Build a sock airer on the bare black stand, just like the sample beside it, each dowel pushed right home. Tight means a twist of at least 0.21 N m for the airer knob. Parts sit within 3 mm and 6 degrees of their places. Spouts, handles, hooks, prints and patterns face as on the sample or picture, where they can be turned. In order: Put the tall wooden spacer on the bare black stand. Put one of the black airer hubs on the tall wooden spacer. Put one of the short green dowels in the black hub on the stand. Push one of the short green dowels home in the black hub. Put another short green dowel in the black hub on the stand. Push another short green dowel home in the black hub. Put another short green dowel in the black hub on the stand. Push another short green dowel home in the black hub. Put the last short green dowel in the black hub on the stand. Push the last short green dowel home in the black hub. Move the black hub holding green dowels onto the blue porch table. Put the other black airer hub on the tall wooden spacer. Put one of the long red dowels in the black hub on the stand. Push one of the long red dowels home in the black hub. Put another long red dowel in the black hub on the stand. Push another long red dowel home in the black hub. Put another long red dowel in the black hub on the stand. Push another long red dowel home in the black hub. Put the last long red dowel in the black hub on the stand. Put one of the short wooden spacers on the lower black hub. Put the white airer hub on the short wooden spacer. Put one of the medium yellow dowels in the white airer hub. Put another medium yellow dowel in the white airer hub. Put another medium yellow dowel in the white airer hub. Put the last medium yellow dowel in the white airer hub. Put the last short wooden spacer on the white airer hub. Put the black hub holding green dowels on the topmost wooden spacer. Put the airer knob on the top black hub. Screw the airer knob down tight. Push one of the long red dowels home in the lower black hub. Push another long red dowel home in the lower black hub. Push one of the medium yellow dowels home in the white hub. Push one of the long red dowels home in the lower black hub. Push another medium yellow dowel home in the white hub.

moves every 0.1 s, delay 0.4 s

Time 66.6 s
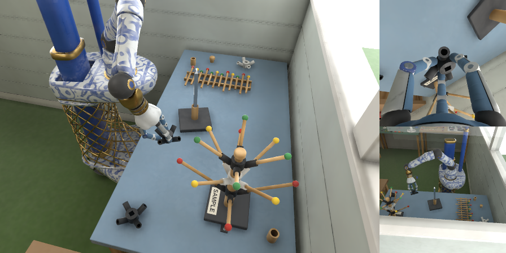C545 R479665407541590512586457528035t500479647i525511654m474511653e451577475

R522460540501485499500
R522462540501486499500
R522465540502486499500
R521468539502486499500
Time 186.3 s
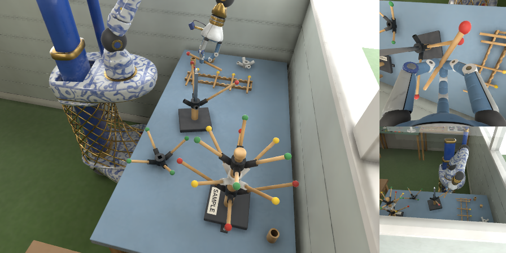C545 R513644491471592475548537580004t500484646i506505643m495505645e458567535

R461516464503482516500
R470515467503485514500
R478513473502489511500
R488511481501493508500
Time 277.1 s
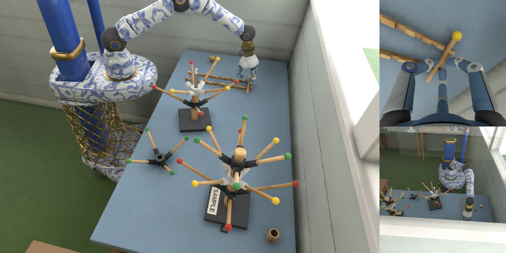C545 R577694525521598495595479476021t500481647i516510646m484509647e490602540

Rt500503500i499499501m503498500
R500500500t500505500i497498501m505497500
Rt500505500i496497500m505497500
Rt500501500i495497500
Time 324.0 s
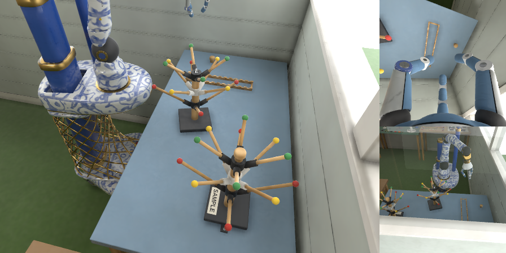C545 R505612540510597520546477586050t500469647i530517647m470517647e421555503

R521549535495490500500
R521549534496490500500
R521549534496491501500
R522550534496491501500
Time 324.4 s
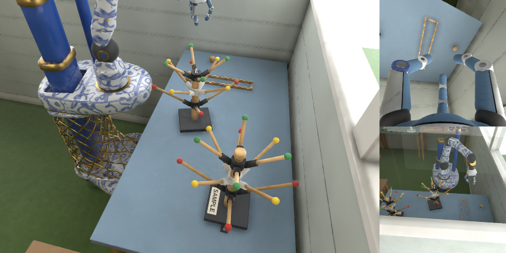C545 R510624549508598516539482590050t500467647i529516646m472517647e435558505

R521551534496491500500
R520551532496491500500
R518550530496491501500
R515546524497493501500
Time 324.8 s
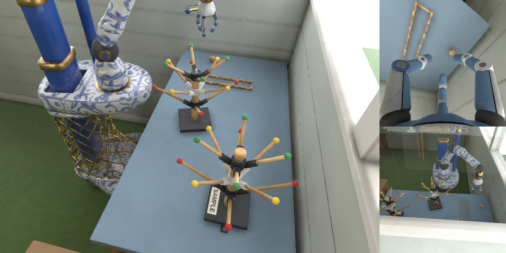C545 R521648565503600509525490596050t500467647i529516646m472517647e455567513

R511538517498495500500
R506526509
R503517504
R501507501
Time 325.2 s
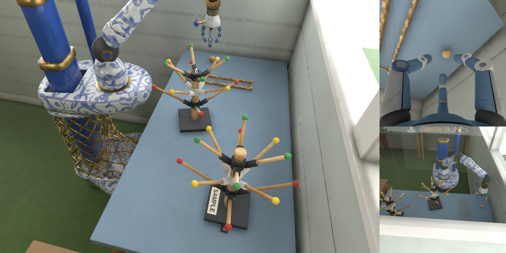C545 R529669579500600503512497599050t500467647i529516646m472517647e470584525

R501502500
hold
hold
hold
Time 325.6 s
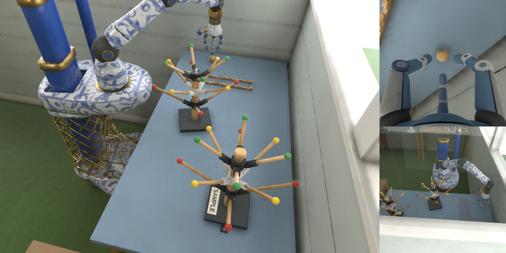C545 R532681584500600501507499600050t500467647i529516646m472517647e476594531

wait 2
R500504500
R500510499
R500518499
R500523500
R500521500
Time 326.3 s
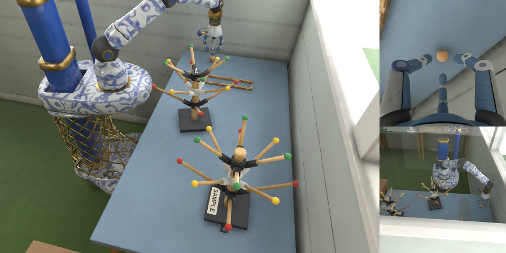C545 R532683584500600501507499600050t500467647i529516646m472517647e476594531

R500514500
R500506500
R500501500
R500500500
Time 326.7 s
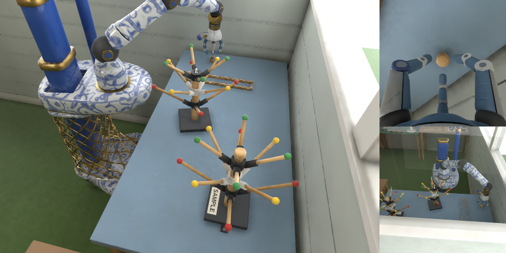C545 R532690584500600501508499600050t500467647i529516646m472517647e477597532

hold
Rt500504499i498499500m503498499
R500500500t500506499i496498500m505497499
R500501500t500505500m505497500
Rt500504500i496498500m504498500
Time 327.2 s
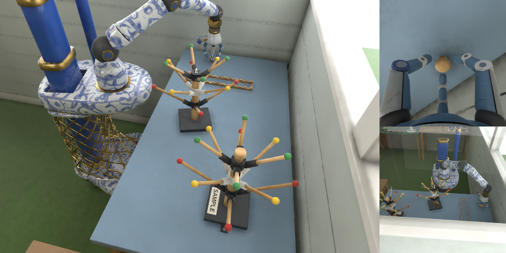C545 R533694584500600501507499600050t500467647i529516646m472517647e478599532

R500501500t500504500i496498500m504498500
Rt500505500m504497500
Rt500504500i496498500m504497500
Rt500504500i497498500m504497500
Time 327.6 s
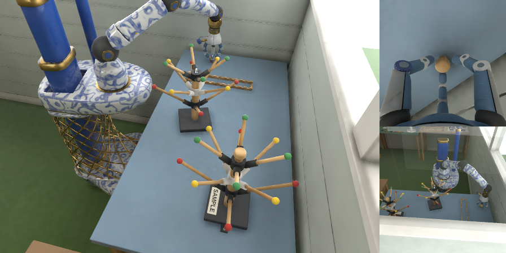C545 R533694584500600501507499600040t500472646i525515646m476514647e478599533

Rt500504500i497498500m505497500
R500499499t500501500i499499500m502499499
R500494499t500506498i492495497m508495496
R500488499500499500500t500511494i485491492m515491491
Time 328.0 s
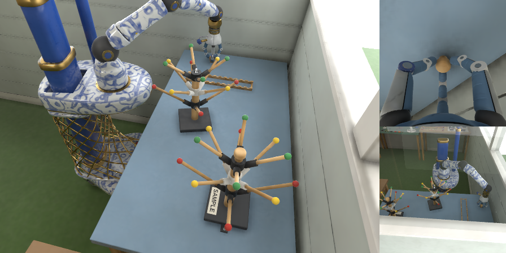C545 R533694584500600501507499600031t500477646i522513646m480511647e478599533

R499477496500498500500t500515492i481489489m519489489
R499468489500497500500t500514493i482490490m518490490
R498463474500494500500t500511495i485492492m515492492
R496462461500491501500t500509496i488493494m512493494
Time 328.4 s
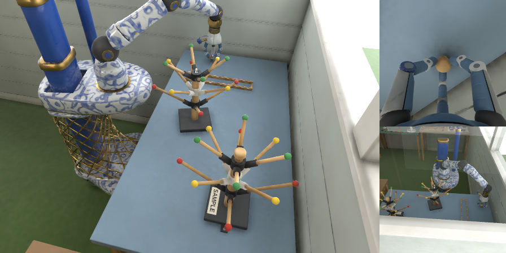C545 R533693584500600501507499600027t500479647i520511646m482510646e478598532

R495462452500488502500i487493494m513493494
R495465449500487502500t500511495i485492492m515492492
R495466448500487501500t500513494i483491491m517491491
R495466448499487501500i482490491m518490491
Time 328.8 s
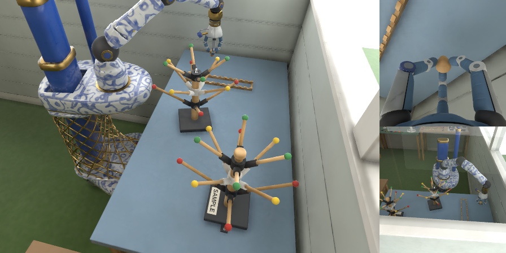C545 R532681579501600501502499600026t500480646i519511646m483510646e475590527

R494466448499487501500
R495467447500486502500
R494467446500486502500
R495467446500486501500
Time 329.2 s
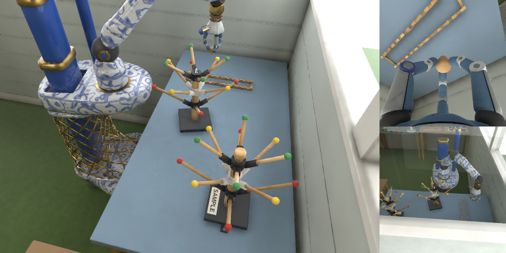C545 R530664555500600502481498598026t500480646i519511646m483510646e467577512

R494467447500486501500
R494468446500486501500
R494470447500487500500
R493471445500486500500
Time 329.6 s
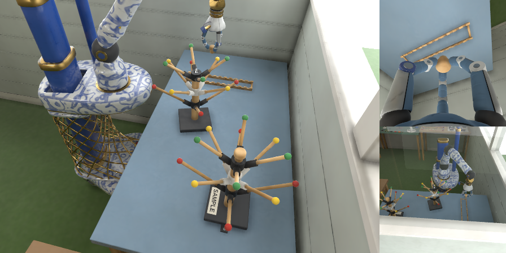C545 R527650532499600502462498592025t500480646i519511646m483510646e458568500

R490473444500486500500
R488475445499487500500
R484478445499487500500
R481481444500487500500
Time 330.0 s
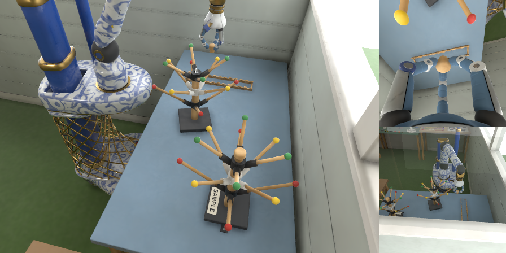C545 R525636509499600502444498583025t500480646i519511646m483510646e448563492

R478485445500487500500
R476489449500488500500
R476493456500490500500
R480498466500493499500
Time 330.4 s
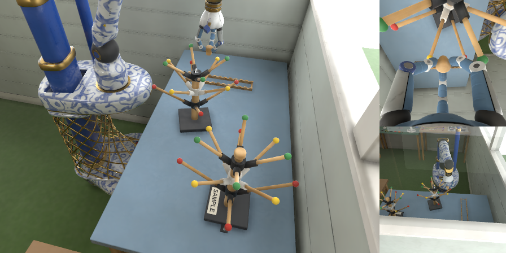C545 R520627488499600501430498571025t500480646i519511646m483510646e439560488

R487501476499495499500t500511495i485492493m515492492
R492503487499497500500t500509496i488494494m512494494
R497503494
hold
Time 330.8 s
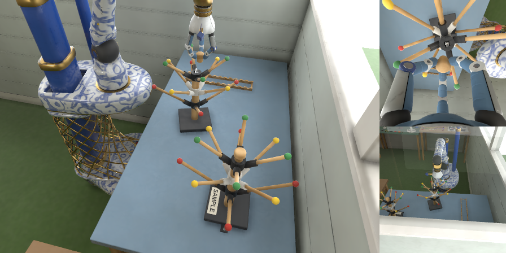C545 R509622464500600502418499557025t500480646i519511646m483510646e432558486

Rm512493494
hold
hold
R501503501
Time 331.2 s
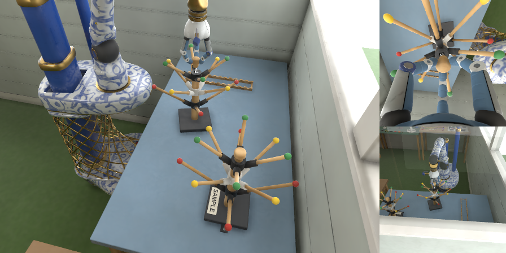C545 R506623459500600502416500554026t500480646i520511646m483510646e430557486

R502506501
R502508501
R501509501499500500500
R501508500
R500506500
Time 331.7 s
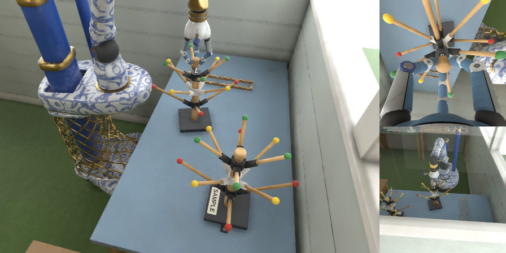C545 R507624459500600501416500554026t500480646i520511646m483510646e430557486

R500505500
R500503500
hold
Rt500510496i486492494m515492493
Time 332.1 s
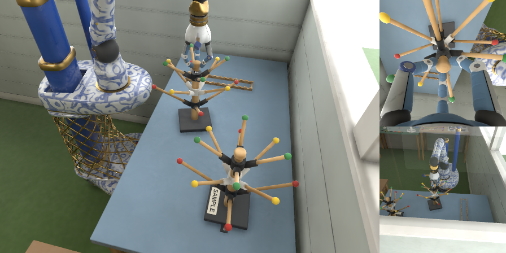C545 R507627459500600500416500554026t500480646i520511646m483510646e430558485

Rt500511495i485491493m516492492
Rt500512495i483490492m517491491
R500501499500502500500t500513494i482490491m518490490
R500500499500510500500
R499500499500521500500
R499501499499534500500
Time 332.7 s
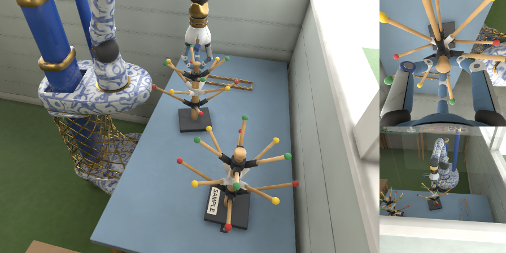C545 R507628459500600500416500554026t500480646i519512646m483510646e430558485

R499500499499544501500
R499500499500549501500
R499501500500549500500
R499500500499549500500
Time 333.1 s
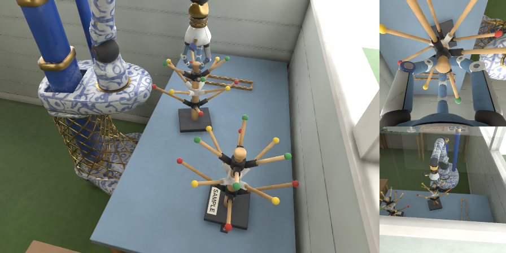C545 R507628459501600500430500571025t500480646i519511646m482510646e430558486

R499500500499549500500
R499501500500550500500
R499501500500548500500
R499500500500539500500
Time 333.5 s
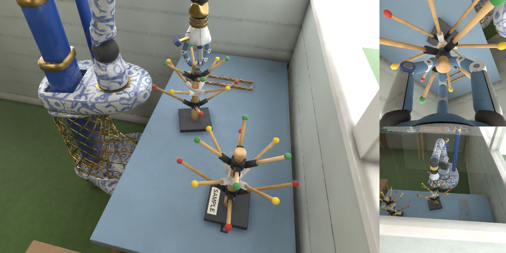C545 R507629459500600500484500599025t500480646i519511646m483510646e431557487

R499500501500528500500
R500500501500515500500
hold
hold
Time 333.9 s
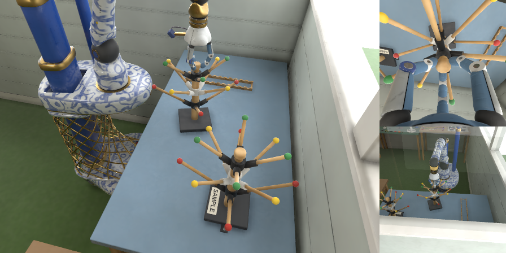C545 R507629459500600500560500580025t500480646i519511646m483510646e431557488

R500500500500510500500
R500500500500522500500
R500501500500534500500
R501501500500543500500t500509497i488494495m513494494
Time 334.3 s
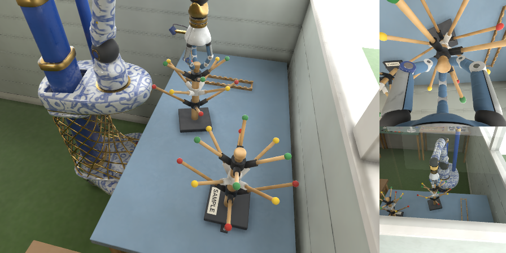C545 R507629459500600500574500567025t500480646i519511646m483510646e431557488

R501500501500548500500t500509496i487493494m513493493
R501501501500550500500t500511495i485492493m515492492
R501501501499549500500t500513494i483492492m517491491
R501501500499549500500t500514493i482491491m518491490
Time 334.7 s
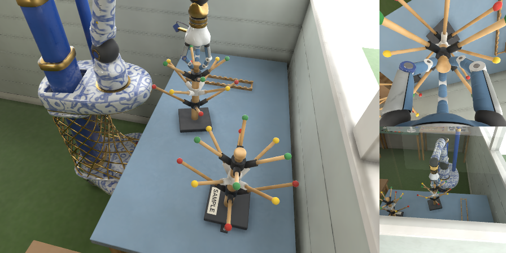C545 R507629459500600500591500542025t500480646i519511646m483510646e431557488

R501501500500549499500t500514494
R501500500500548499500
R502500500500540500500
R502501500500528500500
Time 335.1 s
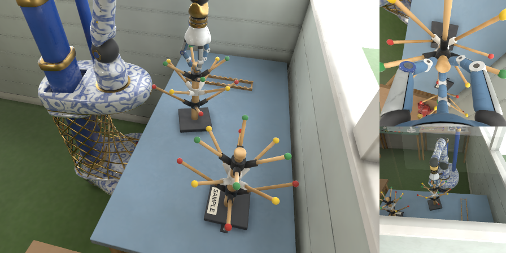C545 R507629459500600500596500471026t500479646i519510646m483509646e432557489

R502500500499515499500
hold
R502501500500501500500
hold
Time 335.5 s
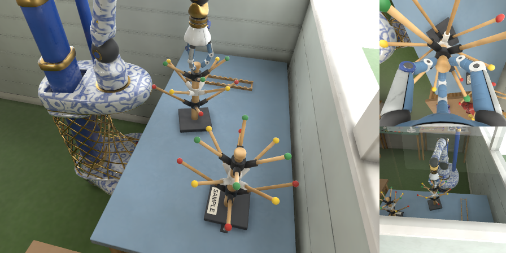C545 R507629459499600500553501415025t500479646i519510645m482509646e432557490

hold
R501500500499509500500
R501500500499521500500
R501500500500534499500
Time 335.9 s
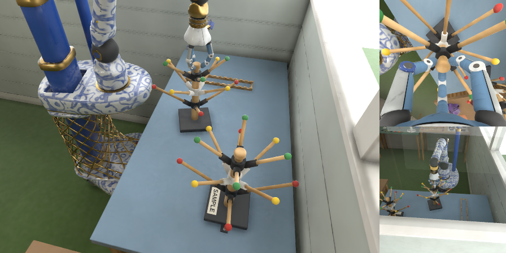C545 R507629459500600500545500411025t500479646i519511645m482509646e432557490

R500500500500544499500
R500500500499548500500
R500500500499550500500
R500500500500550500500
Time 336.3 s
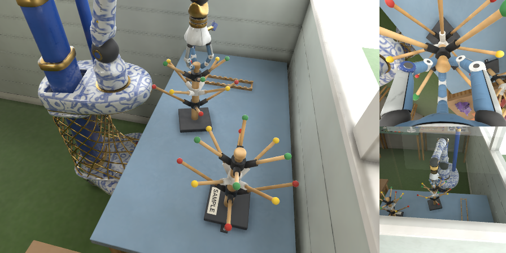C545 R506629459500600500531500405025t500479646i519511645m482509646e432557490

R500500500500550500500
R500500500499549500500
R500500500499549500500
R499500499499550500500
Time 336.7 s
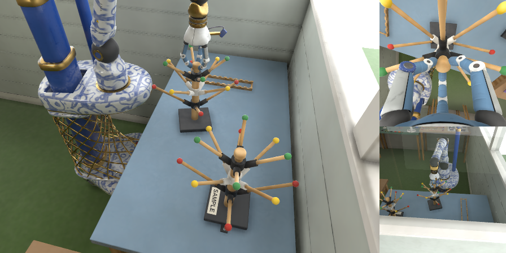C545 R506629459500600500464500407025t500479646i519511646m483509646e432557491

R499500499499548500500e499500498
R499500499500540500500
R499500499500529500500
R498500499500515500500
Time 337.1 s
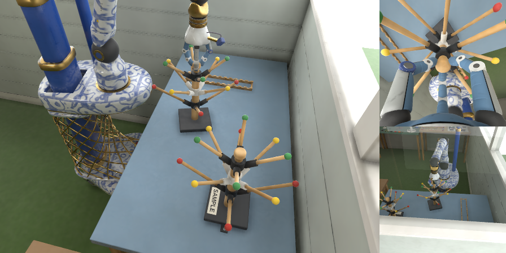C545 R507629460500600500410500456025t500479646i519511646m483509646e433557492

hold
hold
R499499500t500511495i487494494m513494493
R499499500500497501500t500504498i495498498m505498498
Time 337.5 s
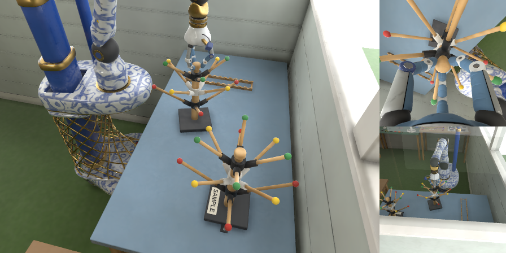C545 R507629460500600500401500515025t500479646i519510646m483509646e432557491

R500499500500494501500t500499500i501500500m499500500
R500499500500491500500t500499500i501500500m499501500
R500499500500483500500t500498500i502501500m499501500
R500499500500474500500t500498500i502501500m499501500
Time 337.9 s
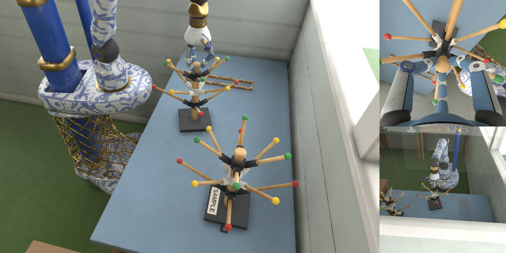C545 R507629460500600500401500517026t500479646i519511646m483509646e432557491

R500500500500462500500t500498500i502501500m499501500
R500500500501451500500i501500500
R500500500501446500500t500499500m498502500
R500500500500445500500t500499500i500501500m498502500
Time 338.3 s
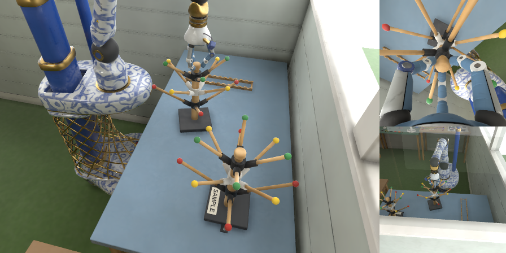C545 R507628460500600500400500497031t500476646i521512646m480510646e433557491

R500500499500445500500t500499500i501501500m498502500
R500500499500445500500t500499500
R500500499500445501500m499501500
R499499500501445501500
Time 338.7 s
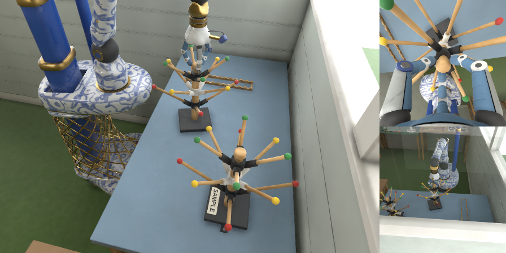C545 R507628460500600500421500439034t500475646i523512646m479511646e432557491

R500500500501444500500
R500500500501445500500
R500500499500445500500
R501500499500445500500
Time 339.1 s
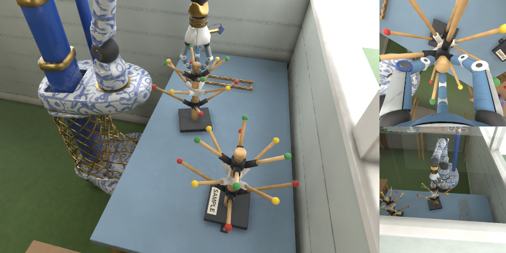C545 R507628459500600499490499401037t500473646i523513646m477513646e432557490

R500500500500444500500
R500500500500444501500
R500499500500445501500
R501500500501445500500
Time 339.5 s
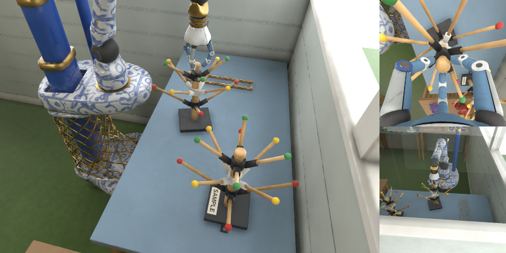C545 R507629459500600500573500432037t500473646i523513646m477513646e432557489

R500500500501445500500
R500500500500445500500
R500500500500445500500
R500499500500446501500
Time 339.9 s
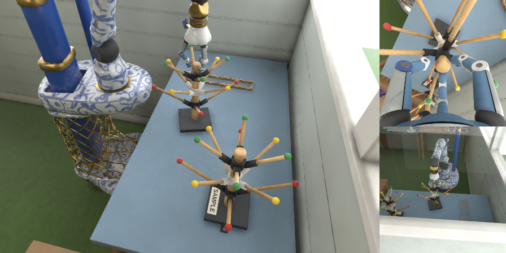C545 R507628459500600500600500508037t500473646i523513646m477513646e432557489

R500499500500446501500
R500500500500445500500
R500500500501444500500
R500500500501445500500
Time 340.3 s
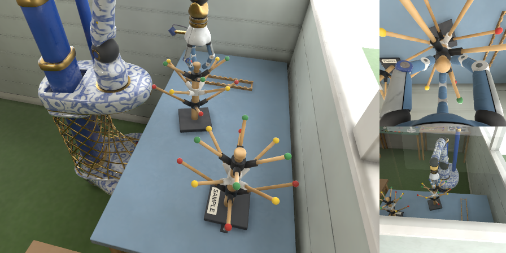C545 R507629459500600500570500572037t500473646i523513646m477513646e431557488

R500500500500445500500e497500495
R499500500500447500500
R499500499500457500500
R500500500500468500500
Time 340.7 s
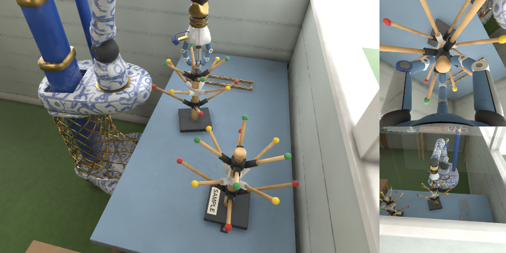C545 R507628459500600500485500599037t500473646i523513646m477513646e431557487

R500499501500483500500
R500499500500495500500
hold
hold
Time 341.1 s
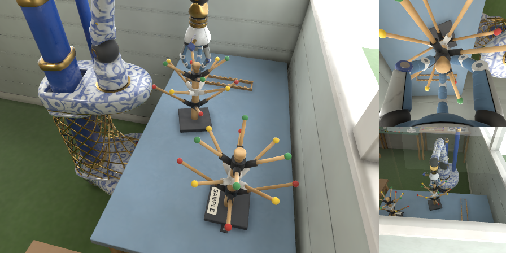C545 R507629459500600500429500570037t500473646i523513646m477513646e431558485

R500500500500501500500t500502500i498499500m502499500
R500500500500504500500t500504500i497498500m504498500
R500500500500513500500t500504500
R500500500500524500500t500504500i497498500m504498500
R500500500500538500500t500504500i497498500m501500500
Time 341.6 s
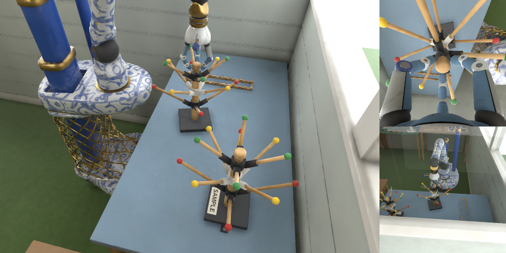C545 R507628459500600500419500558037t500473646i523513646m477513646e430558485

R500501500500549500500t500499500i496498500m499500500
R500501500500554500500t500503499i496499499m505497498
R500500500499555500500t500509496i489495495m512492494
R501500500499556500500t500514494i483491491m519489491
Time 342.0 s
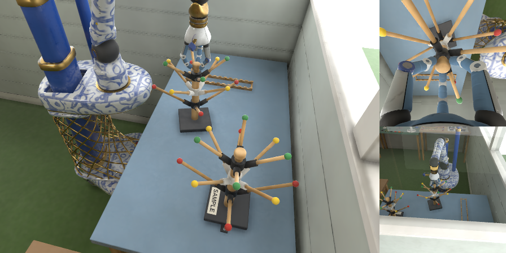C545 R507628459500600500432500573030t500478646i521511646m480512647e431558486

R500500500500555500500t500515493i481490489m518489490
R500499500500555499500i481491490
R500499500499555500500
R500499500499555500500m516489491
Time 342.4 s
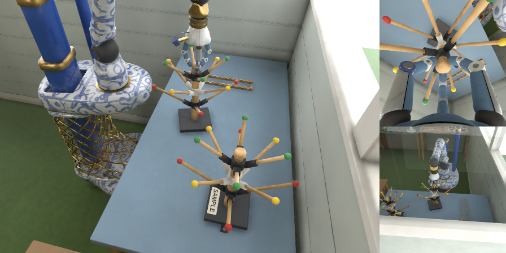C545 R507629459500600500502500600027t500479646i520510646m481511646e431557487

R500499500500555500500
R500499500500555499500
R500499500500556500500
R500499500500556500500
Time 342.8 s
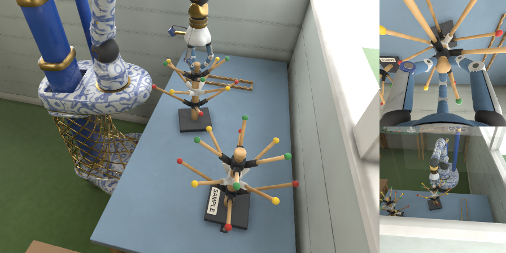C545 R507629459500600500575500567026t500480646i519510646m483511646e431557488

R501499500500556500500
R500499500499555500500
R500499500499555500500
R500499500499556499500
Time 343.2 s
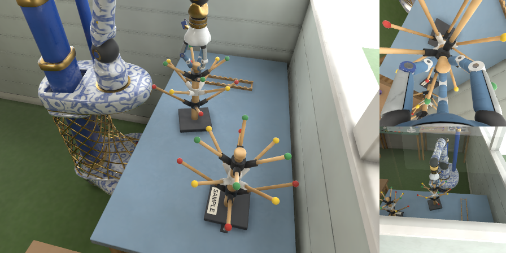C545 R507629459500600500600500491026t500479646i519510646m482511646e432557489

R500499500499556499500
R500499500500555500500
R501499500500555500500
R500499500499556500500
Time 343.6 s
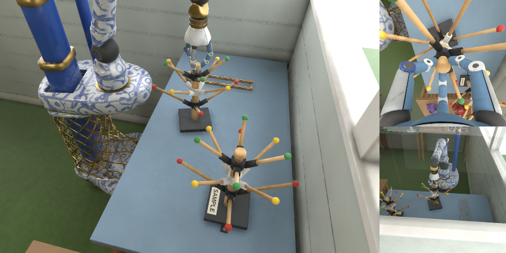C545 R507629459500600500561500421026t500479646i519510646m482510646e432557490

R500499501499556500500
R500499501500555500500
R500499500500555499500
R500499501499555500500
